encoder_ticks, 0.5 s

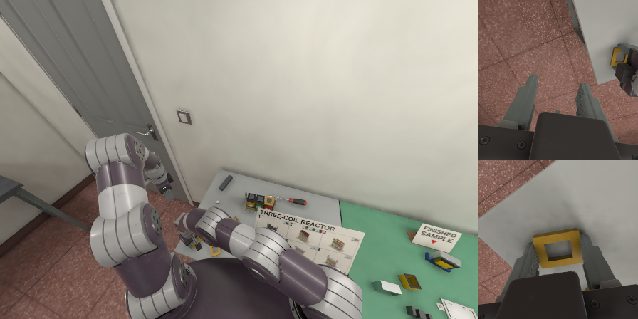R joints -63 80 13 51 0 36 9, 290 257 13, 0 0 -100, 80 -59 0, 53. L joints 27 27 27 90 0 36 -74, 423 378 235, 0 0 -100, -73 -68 0, 50. Torso joints 827. Base. Camera 23 9 905, 70 4 -71, 6 -100 0
1335,2954,2199,2632,2049,2454,2151,53,2358,2350,2357,3075,2043,2455,1204,50,827,0,0,2048

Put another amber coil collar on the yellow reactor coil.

1433,2769,2272,2803,2051,2393,2020,43,2358,2350,2357,3075,2043,2455,1204,50,827,0,0,2048
